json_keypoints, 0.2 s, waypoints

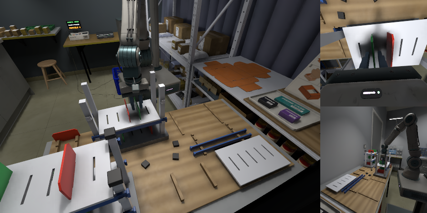R 375 -149 1010, 0 0 -100, -11 -99 0, 24. Base. Camera 881 -272 1420, -70 33 -63, 44 90 -1
{"arm": {"points": [375.1, -148.4, 1130.0, 377.5, -126.6, 1010.0, 372.7, -170.5, 1010.0]}, "base": [0.0, 0.0, 0.000]}

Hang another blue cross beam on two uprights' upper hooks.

{"arm": {"points": [375.3, -147.8, 1160.0, 377.5, -126.6, 1039.8, 372.7, -170.5, 1040.1]}}
